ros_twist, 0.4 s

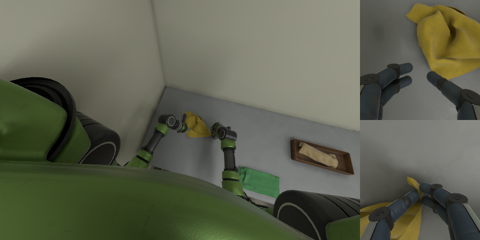R 453 -122 844, 6 3 -100, -85 -52 -7, 0, tips 0 -9 147, 12 8 148, -12 9 147. L 417 104 895, 37 0 -93, -14 -99 -5, 22, tips 0 19 144, 12 -20 145, -12 -19 145. Base. Head 18 66. Camera 89 18 1764, 39 13 -91, 30 -95 0

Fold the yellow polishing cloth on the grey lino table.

right_twist: {linear: {x: 0.000, y: -0.001, z: -0.001}, angular: {x: 0.00, y: 0.00, z: 0.00}}
right_gripper: {position: 0.000}
right_thumb: {thumb_x: 0.000, thumb_y: 0.000, thumb_z: 0.000}
right_index: {index_x: 0.000, index_y: 0.000, index_z: 0.000}
right_middle: {middle_x: 0.000, middle_y: 0.000, middle_z: 0.000}
left_twist: {linear: {x: -0.005, y: -0.068, z: -0.037}, angular: {x: 0.05, y: 0.44, z: -0.20}}
left_gripper: {position: 0.030}
left_thumb: {thumb_x: 0.000, thumb_y: 0.000, thumb_z: 0.000}
left_index: {index_x: 0.000, index_y: 0.000, index_z: 0.000}
left_middle: {middle_x: 0.000, middle_y: 0.000, middle_z: 0.000}
cmd_vel: {linear: {x: 0.000, y: 0.000}, angular: {z: 0.000}}
head: {pan: 0.00, tilt: 0.00}
